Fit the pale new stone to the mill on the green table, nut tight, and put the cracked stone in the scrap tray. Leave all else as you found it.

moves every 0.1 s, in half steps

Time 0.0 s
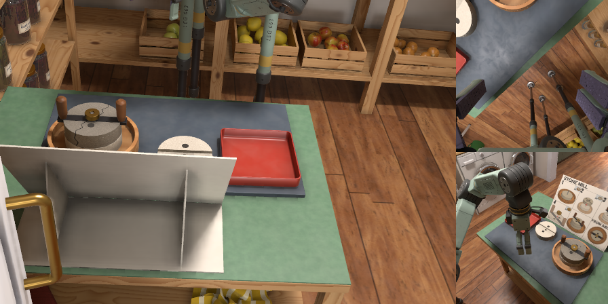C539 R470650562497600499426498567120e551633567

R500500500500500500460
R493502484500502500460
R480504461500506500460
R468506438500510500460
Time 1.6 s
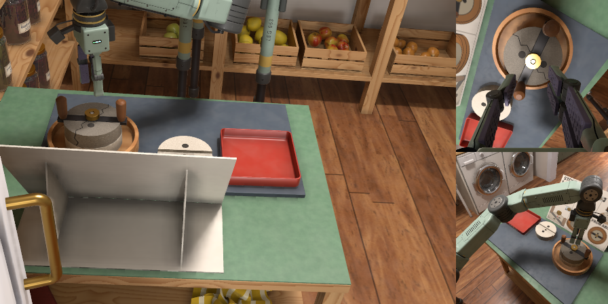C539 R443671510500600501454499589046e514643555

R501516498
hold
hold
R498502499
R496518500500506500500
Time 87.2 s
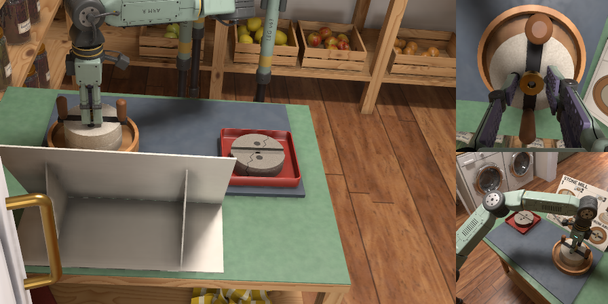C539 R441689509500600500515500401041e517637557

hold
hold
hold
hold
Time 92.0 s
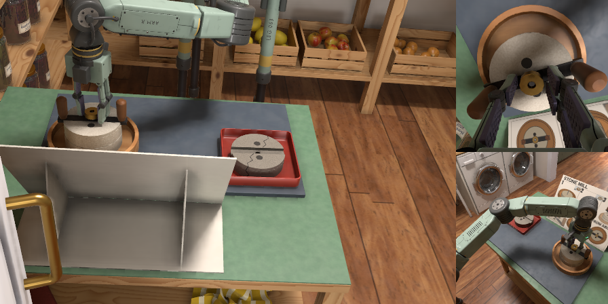C539 R441689510500600500599500488042e517649552

R498500499500394500500
R498500499500394500500
R500500500500392500500
R500500500500394500500
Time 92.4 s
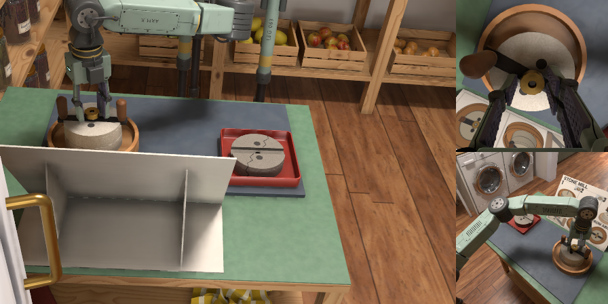C539 R440689510500600501577500563042e517646553

R500500500500392500500
R498498499500394500500
R500500500500394500500
R500500500500392500500
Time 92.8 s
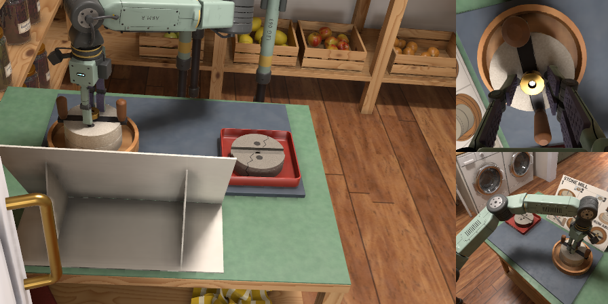C539 R440689510500600500505500600042e517643554

R501500498500394500500
R500500500500394500500
R500500500500392500500
R501498498500392500500
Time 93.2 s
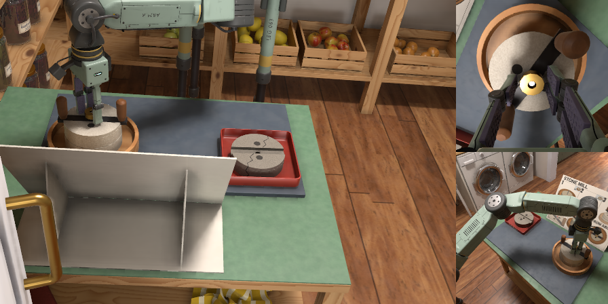C539 R440689509500600500430500572042e517640556

R500500500500394500500e499494502
R500500500500390500500
R500500500500392500500e501506498
R502498501500394500500
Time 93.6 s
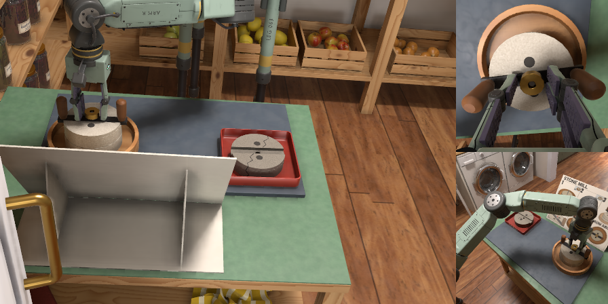C539 R440689509500600500400500498042e517639556

R503502499500394500500e499496502
R500500500500392500500e499506497
R500500500500392500500
R500500500500392500500e499494502
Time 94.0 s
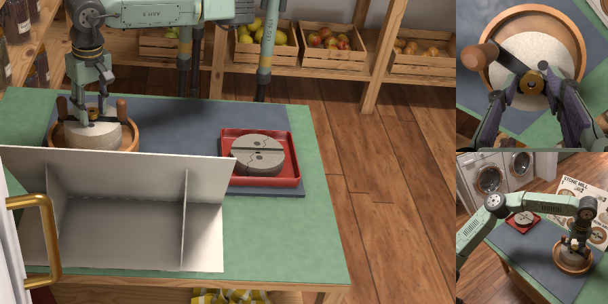C539 R441690509500600500433500426042e518639556

R501498503500392500500e500506496
R499500502500392500500
R501502498500402500500
R500500500500440500500
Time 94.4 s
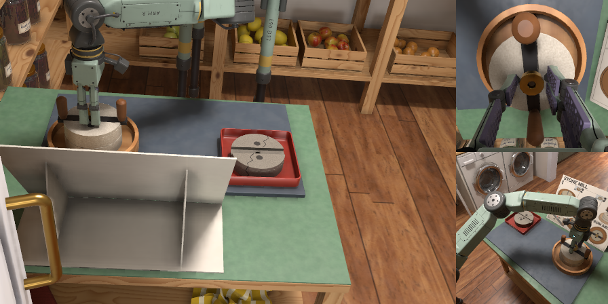C539 R441690509500600499507499400042e517638556

R500500500500480500500
R500500500
R500500500500500500500
hold
R500500500500500500478
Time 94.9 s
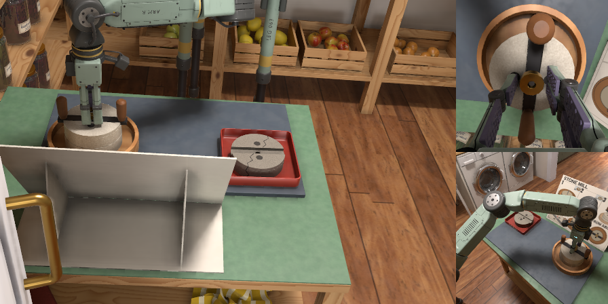C539 R441689509500600499516499401042e517638557

hold
hold
hold
hold
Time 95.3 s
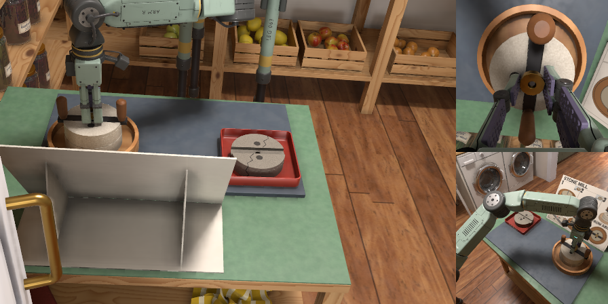C539 R441689510500600500516500401032e517638557

hold
hold
hold
R501500498500508500500
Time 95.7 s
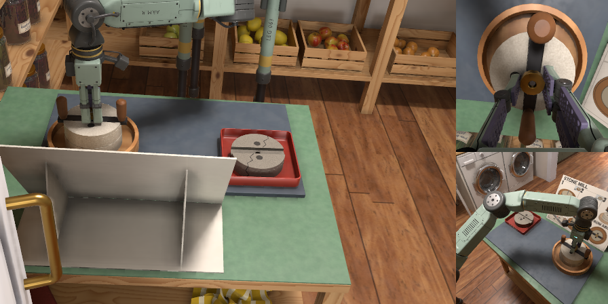C539 R441689510500600500516500401031e517638557

R501500498500546500500
R501500498500586500500
R501500498500604500500
R501500498500608500500
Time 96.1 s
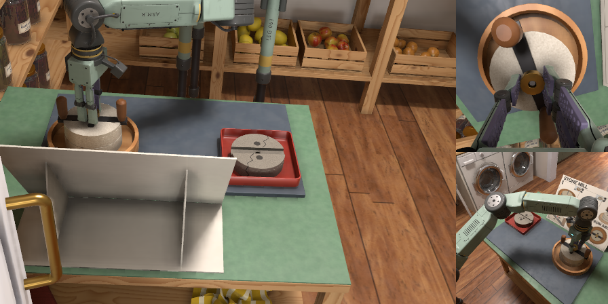C539 R441689510500600500462500407031e517641555

R501500498499606502500
R501500498499608502500
R499500497500608500500
R499500497500606500500
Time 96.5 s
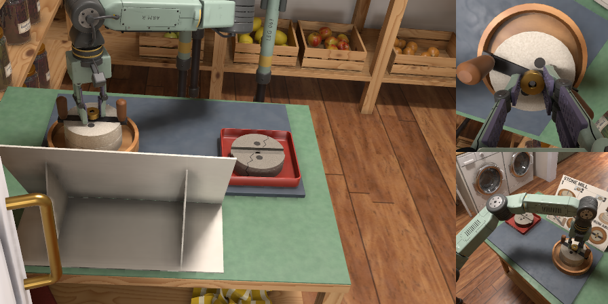C539 R441690510500600500407500464031e518644554

R499500497500608500500
R498500499500606500500
R498500499499608502500
R498500499500610500500
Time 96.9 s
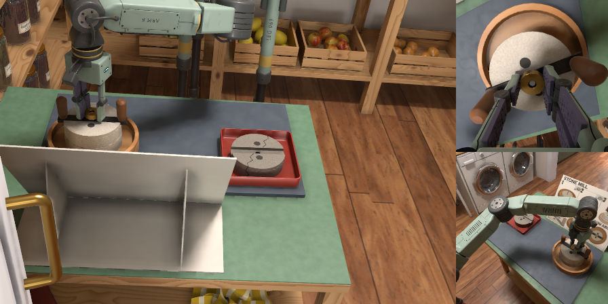C539 R441690509500600500410500543031e518647553

R498500499500610500500
R498500499500608500500
R497500501500606500500
R499500502500606500500
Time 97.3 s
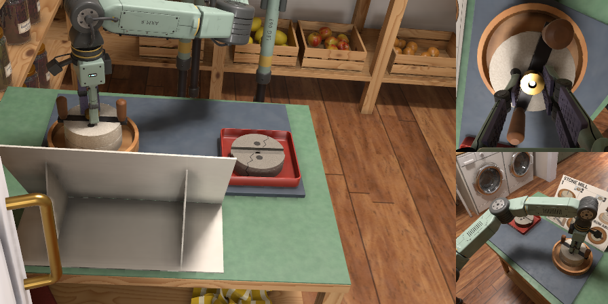C539 R441690509500600500471500596031e517649552

R499500502502608501500
R499500502502608501500
R499500502500608500500
R499500502500608500500e501494503
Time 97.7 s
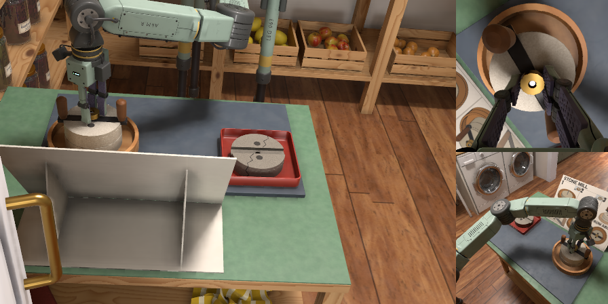C539 R440690509500600500541500591031e517651552

R501500503500608500500
R501500503500608500500
R502500501500608500500
R502500501500608500500
